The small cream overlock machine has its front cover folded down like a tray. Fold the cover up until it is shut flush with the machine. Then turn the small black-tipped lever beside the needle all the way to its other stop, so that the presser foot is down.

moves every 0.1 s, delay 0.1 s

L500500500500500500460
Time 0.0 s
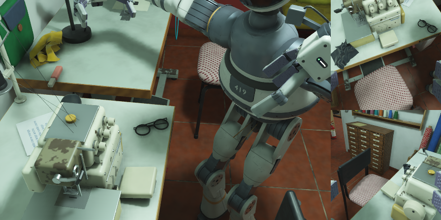C542 R471606453540530413411491456120e484622548 L549596363442581514543514589120e629597349

L499502500501498500460
L497506500504494501460
L494512501507490502500
L492518501510486502460
L489522501513482502460
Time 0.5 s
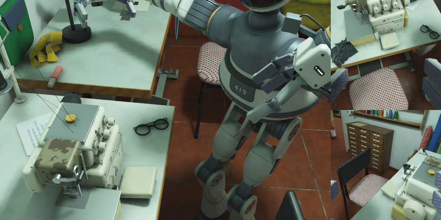C542 R471606453540530413411491456120e484622548 L547599364440579514533509594087e631599349

L488525501516480503464
L487527502517480503500
L487527502517480503500
L487528501517480503500
L487528501518480503500
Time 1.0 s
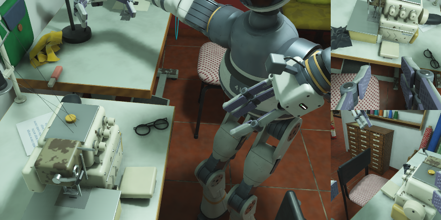C542 R471606453540530413411491456120e484622548 L540613365432572512497481598043e636606348

L486529502519481503500
L485530502519481502500
L485532502519481501500
L485533502520482501500
L484534502520482500500
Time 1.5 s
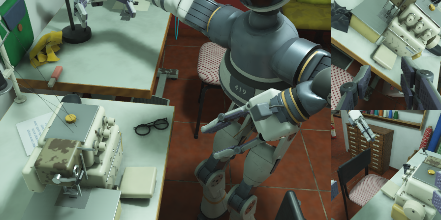C542 R471606453540530413411491456120e484622548 L532629365425566510467450580043e638612348

L483535502520482499500
L482537503520482498500
L481540502520483497500
L480542502520483497500
L478546503520483498500
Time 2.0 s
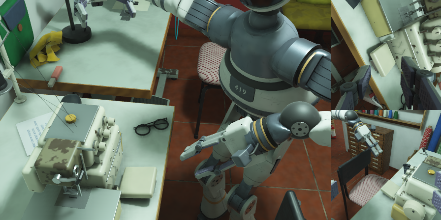C542 R471606453540530413411491456120e484622548 L523648367424565510445428543043e633614345

L479544503517485498500e476513491
L480541503514487498500
L484532502510491499500
L488522502505495500500
L494513501502498500500
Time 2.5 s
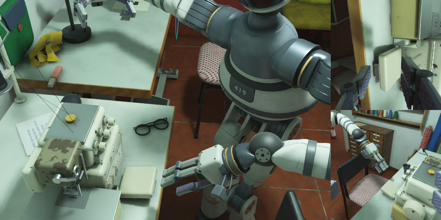C542 R471606453540530413411491456120e484623548 L513668368424564510436424510043e620619341

L497505500
hold
L500500500
hold
L497504501
L493509502
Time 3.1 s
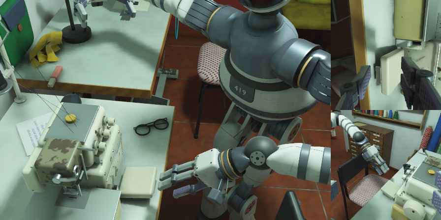C542 R471606453540530413411491456120e484623548 L511671368424564510436424509043e618621341

L487514504
L482518505
L479518505
L479514504
L481508503
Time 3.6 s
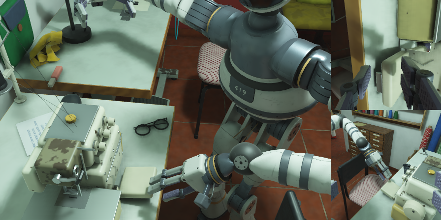C542 R471606453540530413411491456120e484623548 L504678370424565510436424509043e608624340

L485503502
L489497501
L492492501500500501488
L493486501500500502500
L493482501500500503500
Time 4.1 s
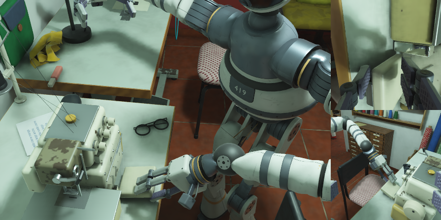C542 R471606453540530413411491456120e484623548 L497679371424564510436424509043e601625340

L492480501501500506500
L491480501501500508500
L488483502502500510500
L485484502502500511500
L483488502502500511500
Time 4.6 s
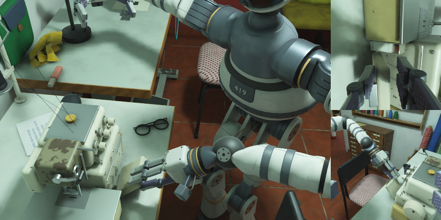C542 R471606453540530413411491456120e484623548 L492669372418556511445417507031e601624340

L483491502501500511500
L484494502501500509500
L486496502501500507500
L489498502501500505500
L491499501
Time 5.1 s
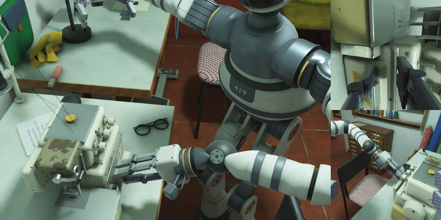C542 R471606453540530413411491456120e484623548 L483665373410541513459409506031e597632341

L494500500
hold
hold
L506494498500499500500
L511486494499499499500
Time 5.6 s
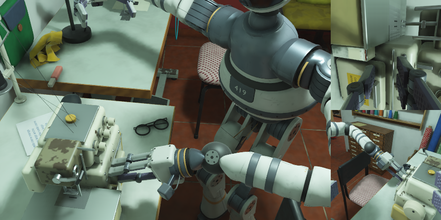C542 R471606453540530413411491456120e484623548 L481664373409539513461408505031e596633341

L513474486499497497500
L511466479500495494500
L506461473500493491500
L500459469500492489500
L494459467500490488500
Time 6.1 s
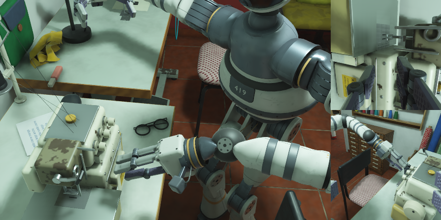C542 R471606453540530413411491456120e484623548 L486651365411545506455411503031e601619340

L490460468500490489500
L485464470499492491500
L480470475499494493500
L476480484
L475491492500498499500
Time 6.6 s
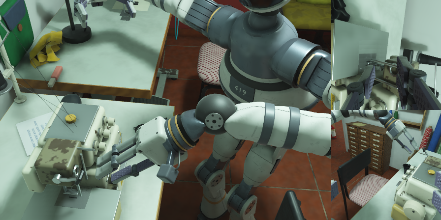C542 R471606453540530413411491456120e484623548 L480632349421561494440420495031e592603345

L478499496
L482502498499499500500
L489502500
L496501500
hold
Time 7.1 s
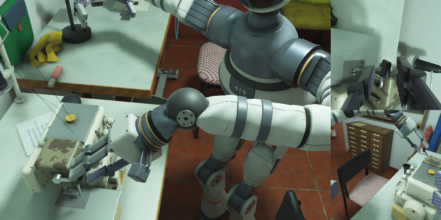C542 R471606453540530413411491456120e484623548 L470630347422562493438422494031e582602349

hold
L503504500
L505508499
L507511498500500501500
L508514498500500502500
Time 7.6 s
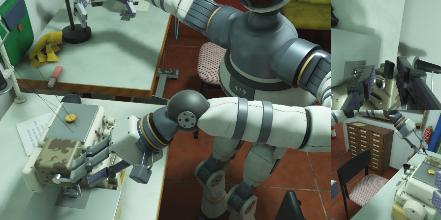C542 R471606453540530413411491456120e484623548 L471631347422562492439421494031e583603348

L508519499500500503500
L506521499500500504500
L503521499500500505500
L501520500500500505500
L499519501500501505500
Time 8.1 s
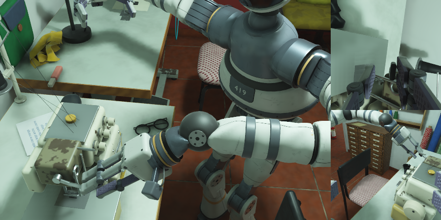C542 R471606453540530413411491456120e484623548 L474640346418556492444417494031e589607345

L498517501499501504500
L497514501499500503500
L497510501500500503500
L498505501
hold
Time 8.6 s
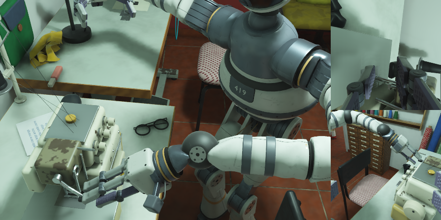C542 R471606453540530413411491456120e484623548 L473649347414550492450414496031e589613343

hold
L506497500500499499540
L515493501500499499540
L525488502500500498540
L533486503501501495540
